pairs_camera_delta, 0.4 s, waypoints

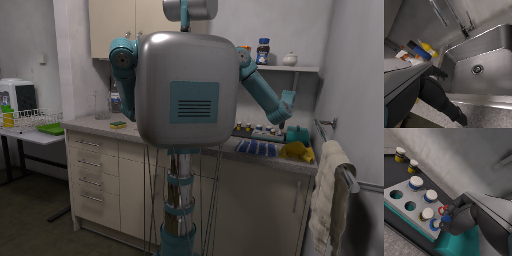R 547 -8 1443, -5 97 25, 38 -21 90, 13, tips 16 32 124, 21 61 125, 4 60 126. L -111 -84 1400, -5 97 25, 26 25 -93, 96, tips 15 12 123, 21 -106 124, 4 -106 125. Base. Camera 706, 5 -97 -25

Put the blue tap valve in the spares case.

R: position x=+0 y=+8 z=+2 rotation rx=-0.1 ry=+0.1 rz=-0.2 grip=-13 thumb thumb_x=+0 thumb_y=+10 thumb_z=-3 index index_x=+0 index_y=-6 index_z=-2 middle middle_x=+0 middle_y=-4 middle_z=-1 | L: position x=+0 y=+0 z=+0 | base forward=+0 left=+0 turn_left=+0.0
